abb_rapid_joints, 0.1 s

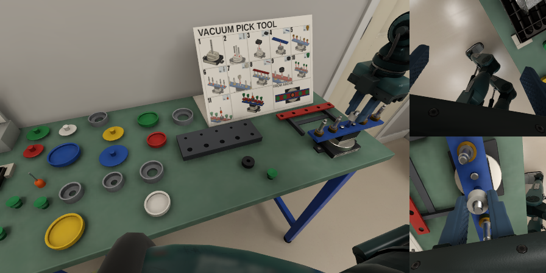R joints 85 89 -79 94 -90 95 -85, 377 -533 121, 0 0 -100, -100 0 0, 23. L joints 89 107 -64 119 -77 112 -120, 252 479 217, 1 1 -100, 70 -71 0, 110. Torso joints 403. Base. Head -18 45. Camera 107 -25 453, 67 -22 -71, -31 -95 0
T_ROB_R: MoveAbsJ [84.7,88.6,-79.0,93.6,-89.8,95.5,-85.1], vmax, fine, tool0;
T_ROB_R: g_MoveTo 22.9;
T_ROB_L: MoveAbsJ [89.4,106.6,-63.7,119.1,-77.1,111.9,-120.4], vmax, fine, tool0;
T_ROB_L: g_MoveTo 110.0;
Set_torso [402.7];
Set_base [0.0,0.0,0.0];
Set_head [-18.0,45.1];

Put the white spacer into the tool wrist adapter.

T_ROB_R: MoveAbsJ [82.7,88.9,-80.2,93.9,-90.0,92.2,-85.1], vmax, fine, tool0;
T_ROB_R: g_MoveTo 0.0;
Set_base [-0.1,0.1,0.0];
Set_head [-17.9,45.1];
